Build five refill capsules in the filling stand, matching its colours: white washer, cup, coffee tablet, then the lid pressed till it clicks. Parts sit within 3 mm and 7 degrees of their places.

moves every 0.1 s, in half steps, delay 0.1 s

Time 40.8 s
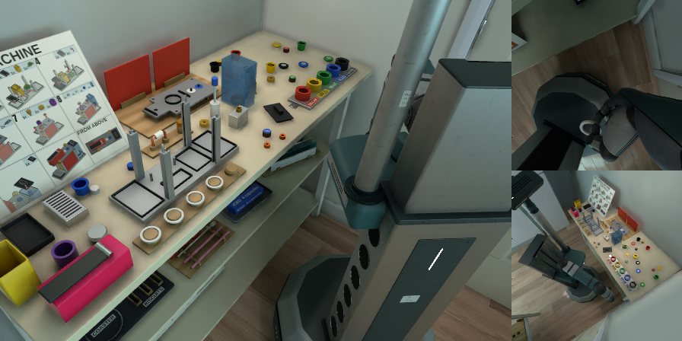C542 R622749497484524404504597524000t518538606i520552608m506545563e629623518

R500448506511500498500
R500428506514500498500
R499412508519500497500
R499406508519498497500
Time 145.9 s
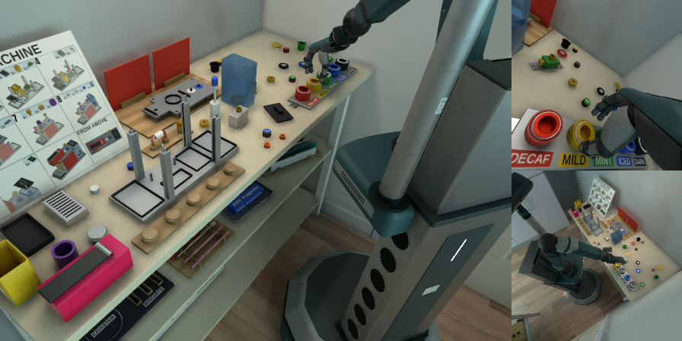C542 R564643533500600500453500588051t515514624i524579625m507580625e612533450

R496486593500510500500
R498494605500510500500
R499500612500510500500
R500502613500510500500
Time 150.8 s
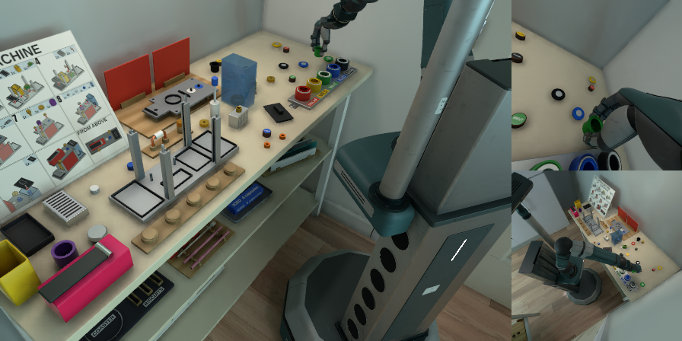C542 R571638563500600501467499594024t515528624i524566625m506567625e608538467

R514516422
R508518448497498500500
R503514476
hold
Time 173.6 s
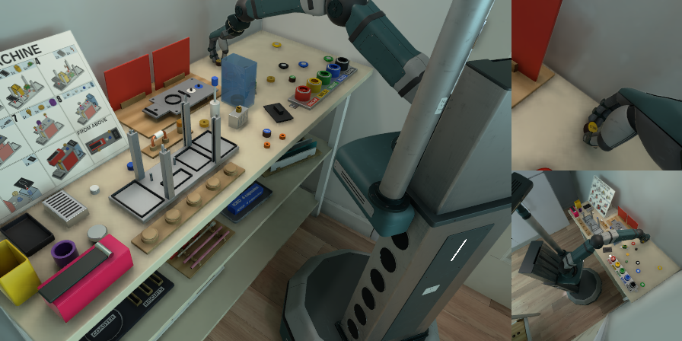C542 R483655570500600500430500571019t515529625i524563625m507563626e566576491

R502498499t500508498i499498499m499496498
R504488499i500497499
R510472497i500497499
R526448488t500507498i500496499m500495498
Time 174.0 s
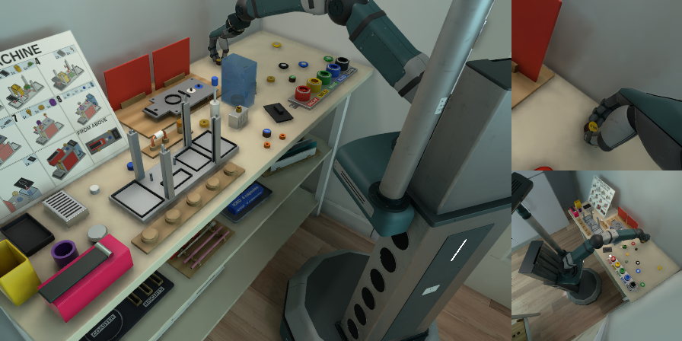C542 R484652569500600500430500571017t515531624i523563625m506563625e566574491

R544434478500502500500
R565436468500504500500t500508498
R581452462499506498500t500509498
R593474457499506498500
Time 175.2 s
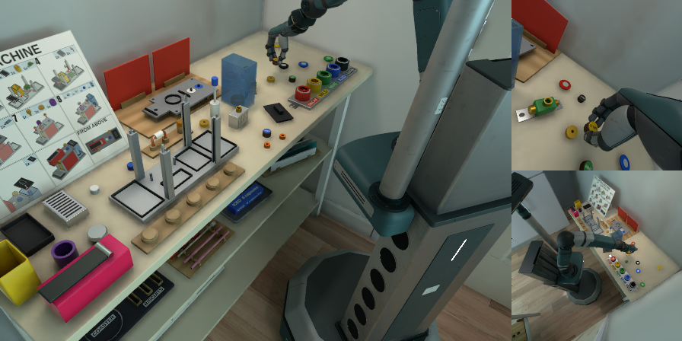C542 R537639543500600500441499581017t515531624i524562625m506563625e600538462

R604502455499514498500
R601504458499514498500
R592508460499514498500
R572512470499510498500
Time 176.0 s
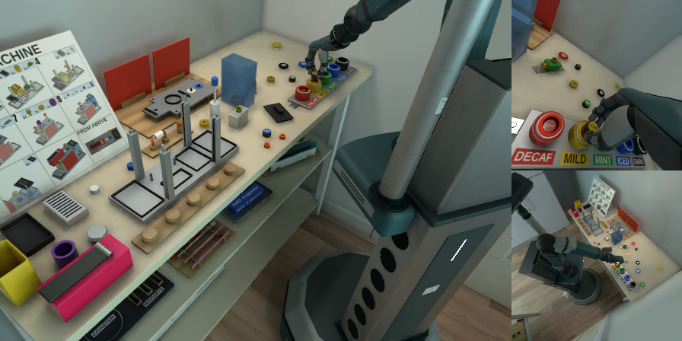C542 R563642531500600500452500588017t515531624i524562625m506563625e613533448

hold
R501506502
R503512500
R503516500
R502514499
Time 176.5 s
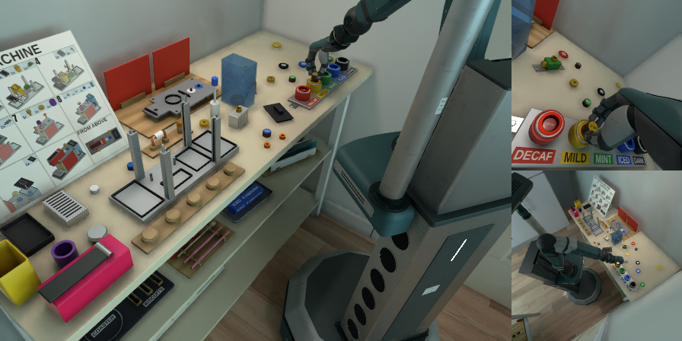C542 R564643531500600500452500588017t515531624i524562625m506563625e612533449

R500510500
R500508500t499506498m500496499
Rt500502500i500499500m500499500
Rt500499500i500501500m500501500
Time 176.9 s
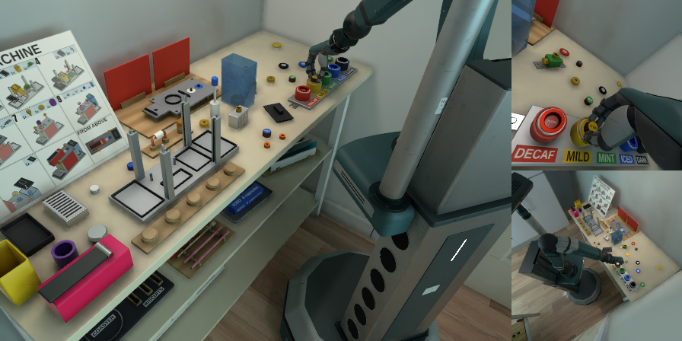C542 R564645531500600500452500588017t515530624i524562625m506563625e612533450

Rt500497500i500504500m500503500
Rt500497500i500504500m500504500
hold
Ri500501500m500503500
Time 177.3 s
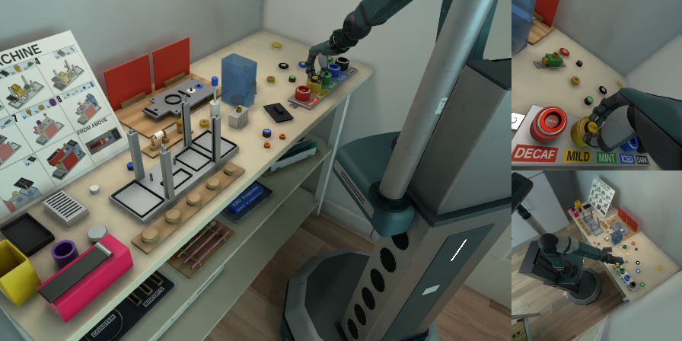C542 R564645531500600500452500588023t515527624i524566625m506565625e612533450

hold
R498498501t500495500i500505500m500506500
R495488504t500494500i500506500m500507500
R488480513
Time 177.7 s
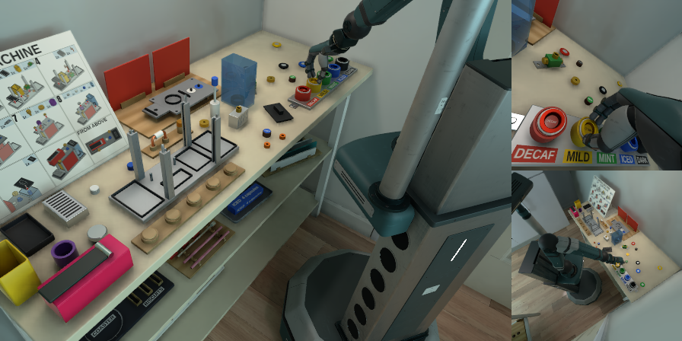C542 R564645531500600500452500588030t515525624i524569625m506570625e612533450

R469476532500496500500i500503500m500502500
R449484552
R439506561500494500500
R440530559
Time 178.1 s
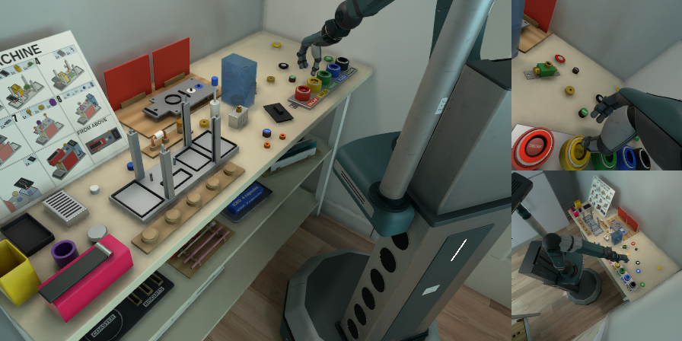C542 R555642541500600499450501587037t515521624i524573625m506573625e607535457

R454536545501496502500
R469530529
R486516512
hold
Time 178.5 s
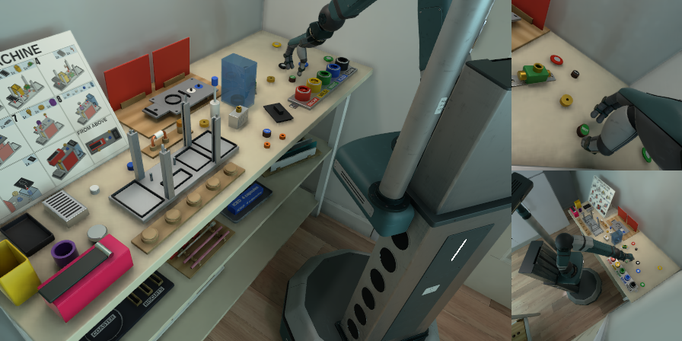C542 R548648547500600499449501586037t515521624i524573625m506573625e601539466

hold
hold
R498510501
R498522501
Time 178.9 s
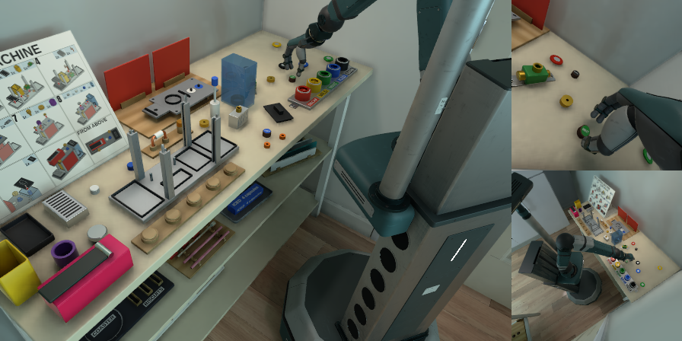C542 R548649547500600500449500586037t515521624i524573625m506573625e601539467

R499528498
R499526498t500501500i500501501m500501501
R500518500t501505499i500499500m500499500
R501512502t500501500i500498500m500498500
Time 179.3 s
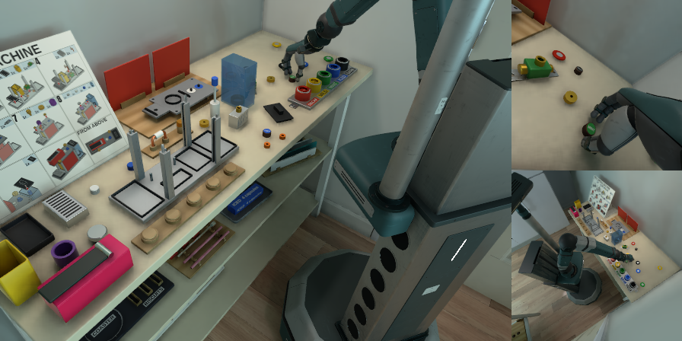C542 R547654547500600500448500586037t515522624i524573625m506574625e599541470

Rt501504500i500498500
R500502500t501507499i500497500m500497499
Rt500501500i500499500m500499500
Rt500504499i500497499m500497499
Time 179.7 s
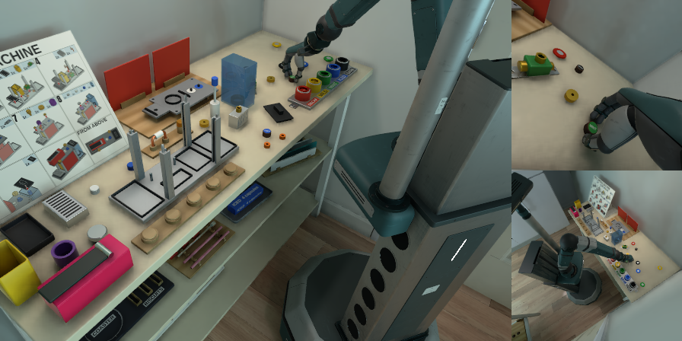C542 R548655548500600500449500586028t516527624i524570625m506571625e599541470

Rt499501501i500496500m500491501
hold
Rt500502501i500497501m500496501
Rt500504500i500496500m500497500
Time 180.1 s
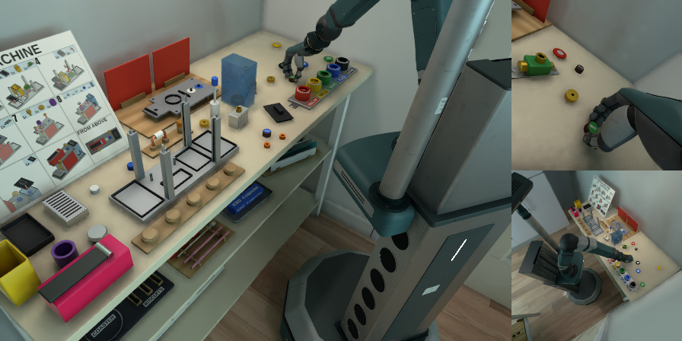C542 R547655548500600500449500586022t515528624i524567625m506563626e599541470

Rt500500499i500495500
Rt500503499i500499499m500497499
Rt500506498i500499499m500496498
Rt501510498i499499499m500496498
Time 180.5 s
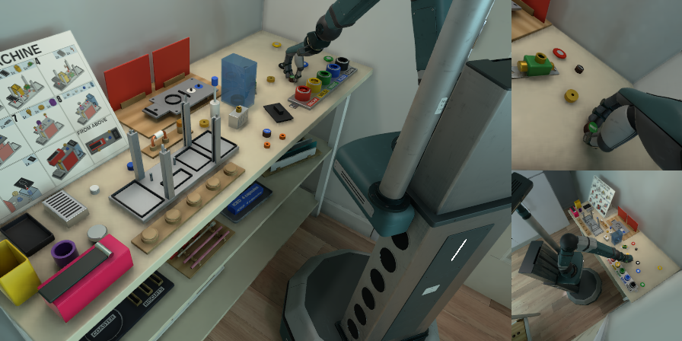C542 R547655548500600500449500586019t515529624i524564625m506562625e599541470

R502498499m500496498
R504488499t500508498i499498500m500495498
R510476499t500505499i500498500
R523458499500504500500
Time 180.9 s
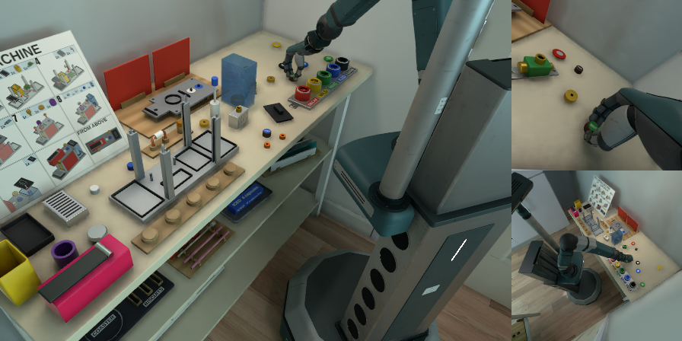C542 R548652547500600500449500586017t516531624i523564625m507563625e600540469

R537444497500506500500
R559438494500510500500
R575446496500514500500
R584470496500518500500
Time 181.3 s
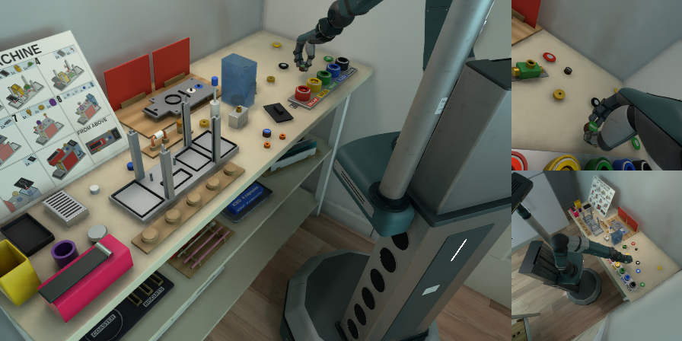C542 R557642547500600501453499589018t516530624i524563625m507562625e605537462

R584496496499518498500t500507498
R567512498499514498500t500508498i500497499
R547514499499508498500t500509498m499494498
R524508500500504500500t500507498i500498499m499495498
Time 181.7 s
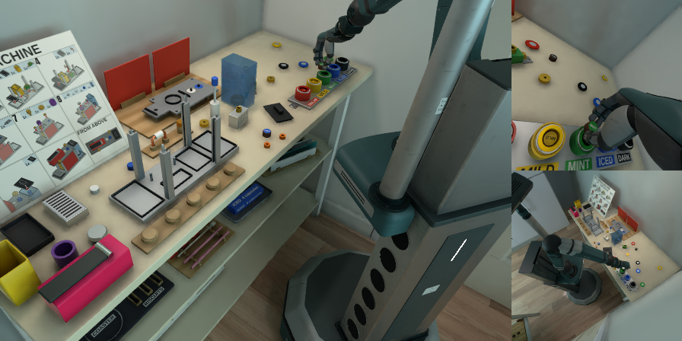C542 R572641545500600500464500593017t516531624i524563625m507562625e611534455

R511504501500502500500t499505499i499499500m500496499
hold
R501500502
hold
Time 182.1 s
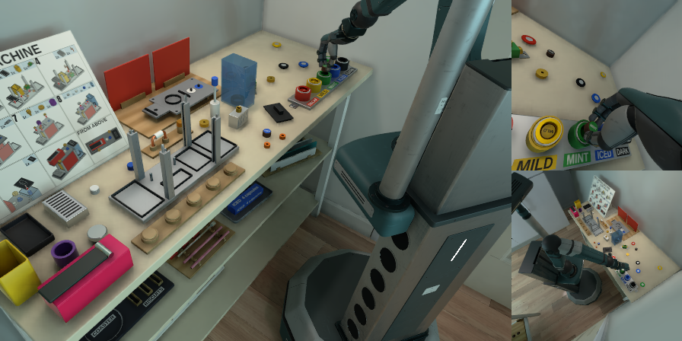C542 R573642545500600500465500594018t515530624i523563625m507563626e612534455

hold
R502506499
R502512499
R502516499
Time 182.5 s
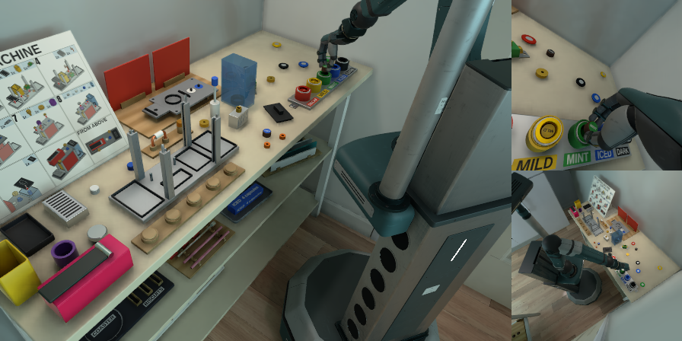C542 R574643545500600500465500594018t515530624i523563625m507563626e612534455

R502514499
R502510499
R500506500t500504499m500497499
R500504500t500501500i500499500m500499500
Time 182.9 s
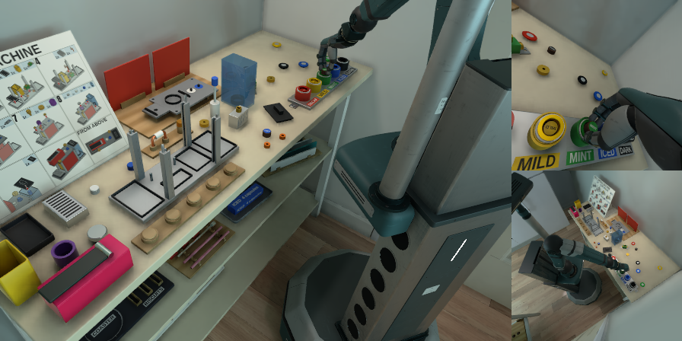C542 R574645545500600500465500594018t515530624i523563625m507563626e611535457

Rt500499500i500501500m500501500
Rt500497500i500504500m500504500
Rt500496500i500505500m500505500
Ri500503500
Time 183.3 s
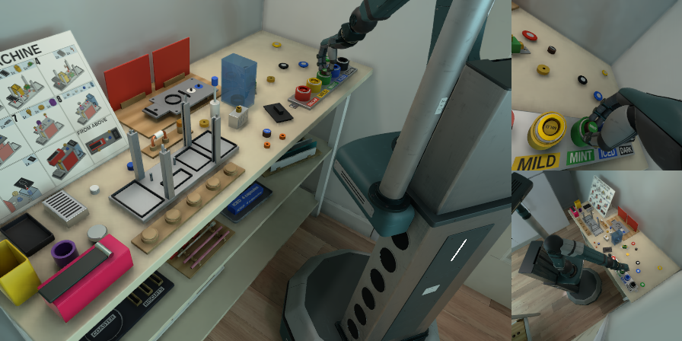C542 R574645545500600500465500594022t515528624i523565625m507564625e611535457

hold
Rm500503501
R500498500t500496500i500504500m500508501
R496488495500498500500m500509500
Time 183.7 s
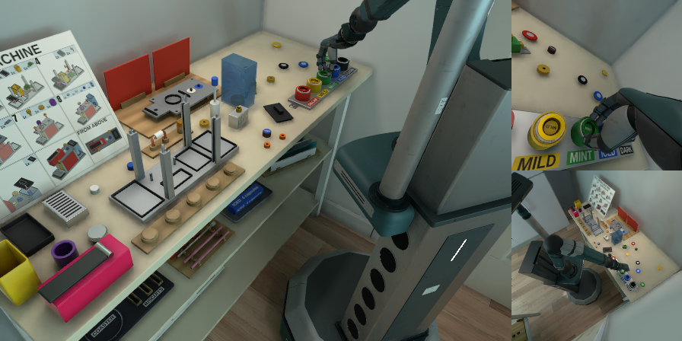C542 R574645545500600500465500594027t515525625i523568625m507567625e611535457

R490478485500496500500i500504500
R475474461500490500500m500501499
R461480436500484500500m500498500
R447488417500478500500
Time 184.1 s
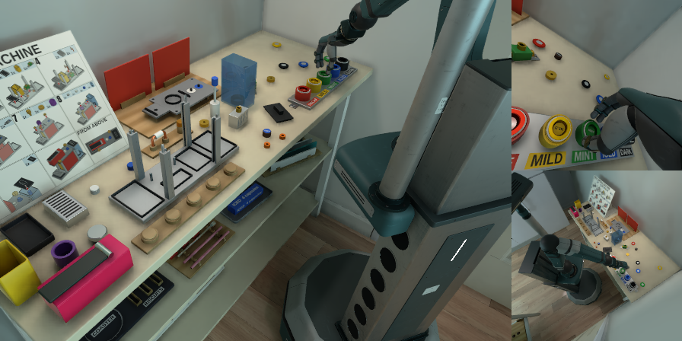C542 R569641538500600500459500591036t515522625i523572625m507574625e613533450

R440496406500476500500
R436500404498474501500
R435500403498472501500
R434500401498470501500
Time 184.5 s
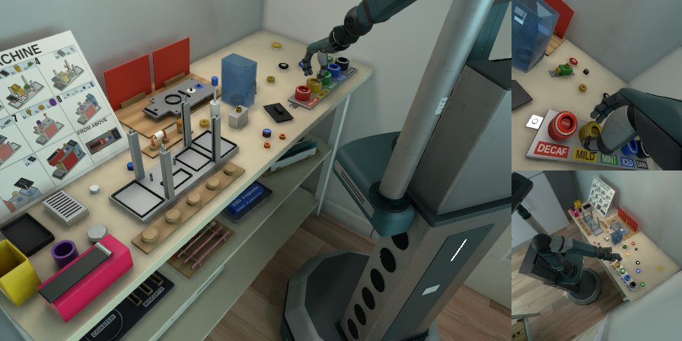C542 R559640522500600501445500583036t515522625i523572625m507573625e615532443

R435500400498468501500
R435500400497468500500
R434500399497466500500
R433500397498466501500
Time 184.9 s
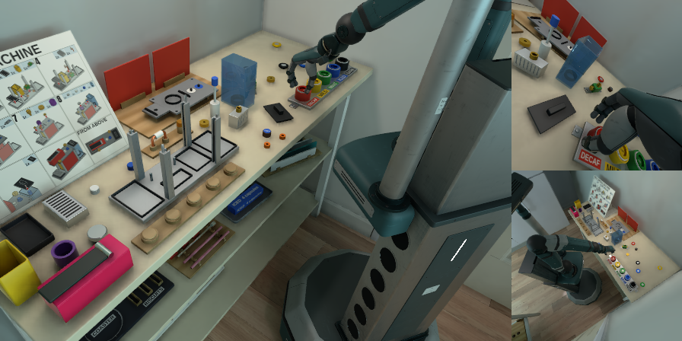C542 R545640500501600500426500567036t515522625i523572625m507573625e620532437

R434500399498466501500
R434502399498466501500
R434506399498466501500
R438518403498468501500
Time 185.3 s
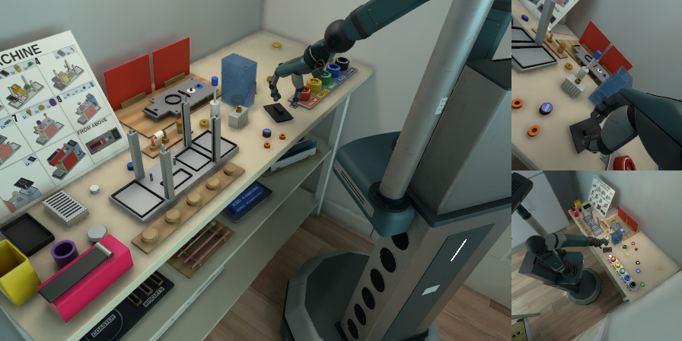C542 R533641481501600501412500547036t515522625i523572625m507573625e619532438

R446532412498472501500
R458538433498480501500
R472532455498488501500
R486518475498494501500
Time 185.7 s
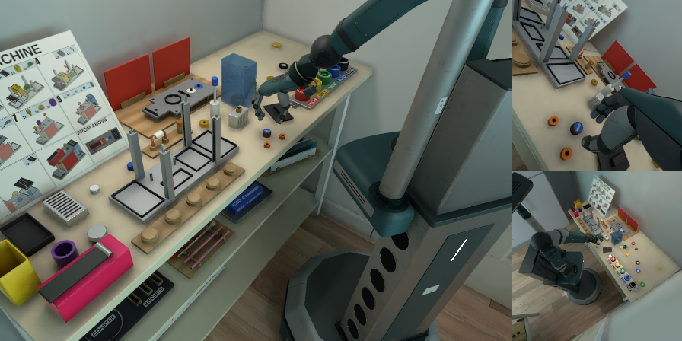C542 R525647469500600501406500534036t515522625i523572625m507573625e613532440

hold
hold
hold
hold
hold
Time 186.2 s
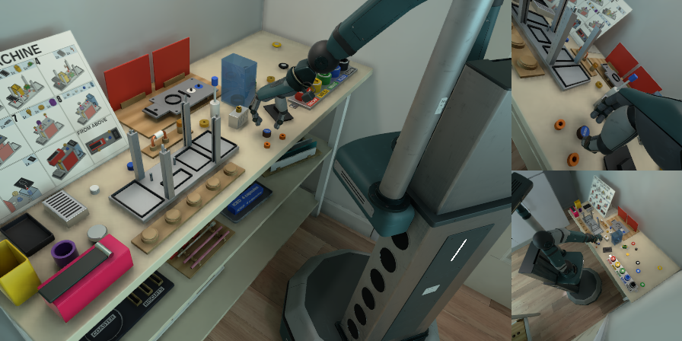C542 R524648467500600500405500532036t515522625i523572625m507573625e611533441

R500510500
R502522499
R500528500
R500526500t500501500m500499500
R501520502t501505499i500498500m500497499
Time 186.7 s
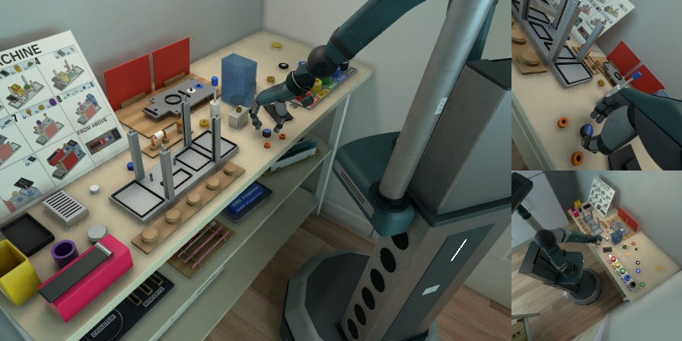C542 R524652467500600500405500532036t515522625i523572625m507573625e606533442

R500512500t500501500i500501500m500499500
Rt501504499i500499500m500498499
Rt500499500m500500501
Rt500504500i500495500m500496500
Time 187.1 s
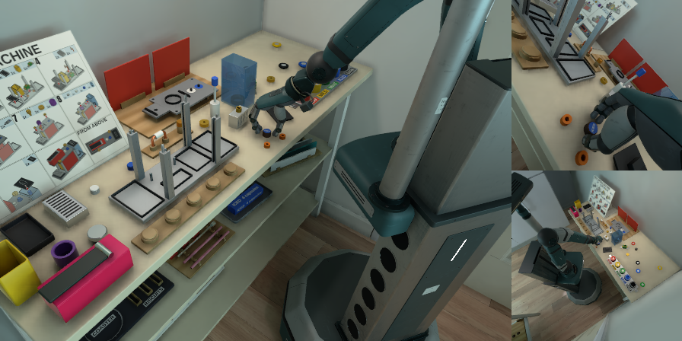C542 R524655467500600500405500532032t515524624i523572625m507571625e605533443

Ri500490500m500496500
Ri500496500m500495500
Rt500503500i500495500m500495500
Rt500503500i500497500m500495500
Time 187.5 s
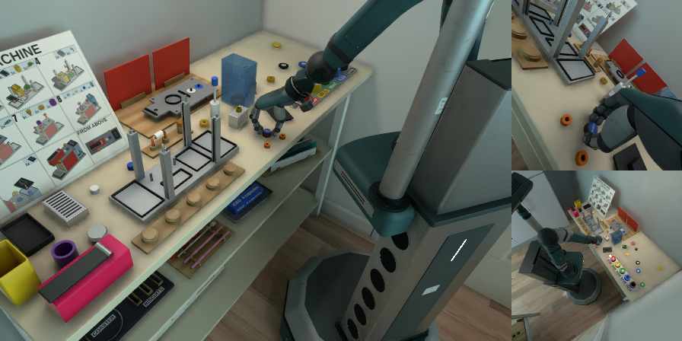C542 R524655467500600500405500532022t515528624i523565625m507566625e605533443

Rt500503500
Rt500501500i500500499m500499500
Rt500505499i500499499m500498499
Rt501509497i500497499m500497498
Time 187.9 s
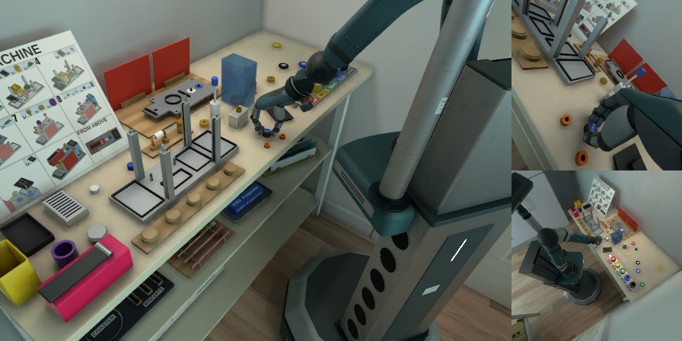C542 R524654467500600500405500532019t515529624i524563625m507563625e605533443

Rt501509497m500496498
R501498502t500509497i499495499m499495498
R504486505500502500500t500508498
R506472510
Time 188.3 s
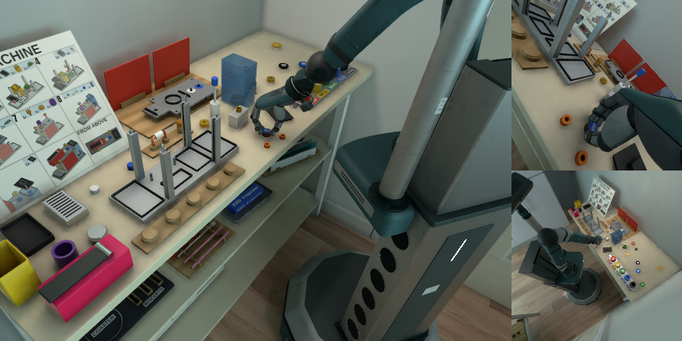C542 R524654467500600500405500533017t516531623i524562625m506563625e605533443

R515450524500508500500
R525436539500514500500
R538438560500520500500
R547454576500526500500
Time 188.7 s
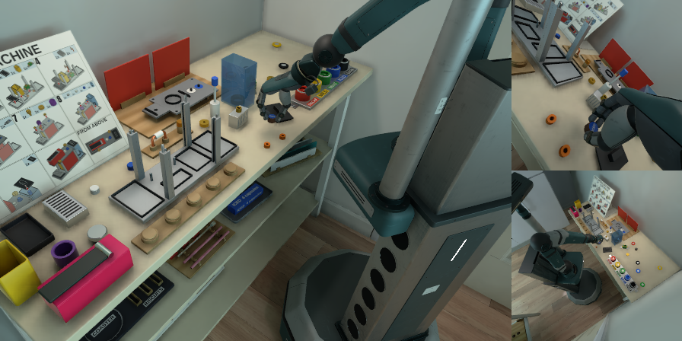C542 R529642474499600500409499541017t515531624i523562625m506563625e618532439

R554474588499530498500
R561490595500532497500
R562500600502534499500
R563502601502534499500
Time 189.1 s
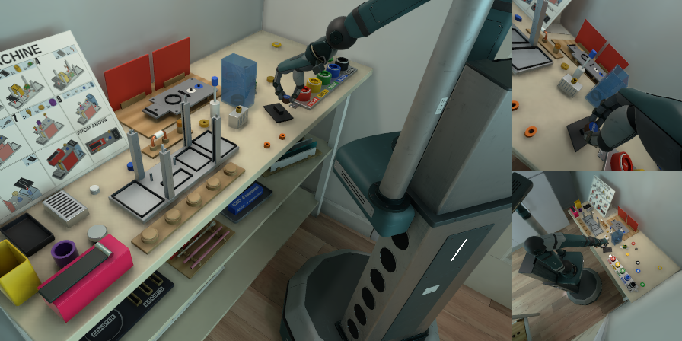C542 R538639489500600499418500558017t515531624i523562625m506563625e622532436

R563502601502534499500
R566502601502532499500
R566502601502532499500
R566500601502532499500
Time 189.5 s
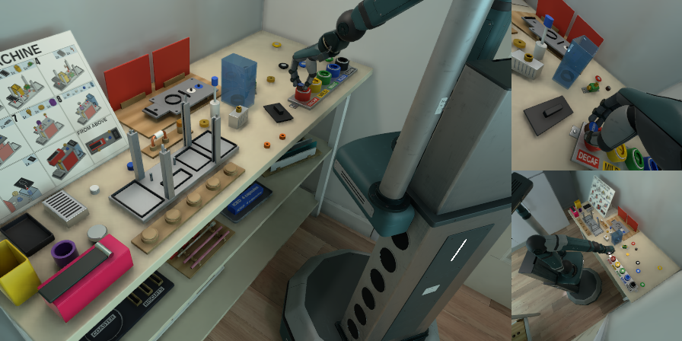C542 R552639511500600499436500577017t515531624i523562625m506563625e618532438

R568502600502530499500
R568502600502528499500
R568502600502528499500
R568502600502526499500
